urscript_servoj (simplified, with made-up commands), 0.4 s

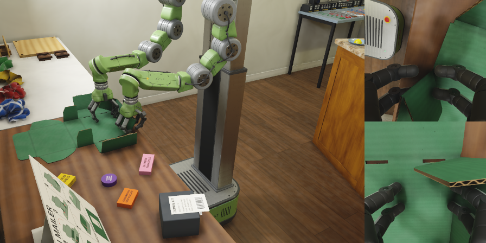R joints -19 3 43 51 41 -121 -120, 515 -47 16, 0 0 -100, -100 0 0, 71, tips 19 -43 145, 18 44 145, -18 44 145, -18 -42 145. L joints -7 -18 52 68 50 -126 -113, 451 129 19, 0 -10 -100, 97 25 -3, 20, tips 18 20 127, 18 -17 126, -18 -20 128, -18 19 127. Torso joints 735. Base. Camera 913 1332 800, -45 -74 -50, -87 50 3
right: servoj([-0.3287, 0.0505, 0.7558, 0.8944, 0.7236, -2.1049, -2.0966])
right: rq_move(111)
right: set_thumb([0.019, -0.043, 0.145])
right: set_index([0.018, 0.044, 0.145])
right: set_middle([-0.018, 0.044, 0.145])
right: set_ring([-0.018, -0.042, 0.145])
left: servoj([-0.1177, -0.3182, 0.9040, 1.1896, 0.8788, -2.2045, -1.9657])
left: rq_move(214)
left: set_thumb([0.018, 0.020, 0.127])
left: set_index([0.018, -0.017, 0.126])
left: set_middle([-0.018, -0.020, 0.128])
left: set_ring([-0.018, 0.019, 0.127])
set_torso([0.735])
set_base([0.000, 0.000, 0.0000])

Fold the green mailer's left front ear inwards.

right: servoj([-0.3324, 0.0425, 0.7158, 0.9044, 0.6829, -2.0422, -2.1262])
right: rq_move(142)
right: set_index([0.018, 0.040, 0.147])
right: set_middle([-0.018, 0.039, 0.147])
right: set_ring([-0.018, -0.045, 0.147])
left: servoj([-0.1683, -0.3277, 0.9175, 1.1895, 0.8785, -2.2006, -1.9169])
left: rq_move(243)
left: set_thumb([0.018, 0.014, 0.125])
left: set_index([0.018, -0.009, 0.124])
left: set_middle([-0.018, -0.008, 0.122])
left: set_ring([-0.018, 0.008, 0.124])
set_torso([0.733])
set_base([0.000, 0.000, 0.0006])
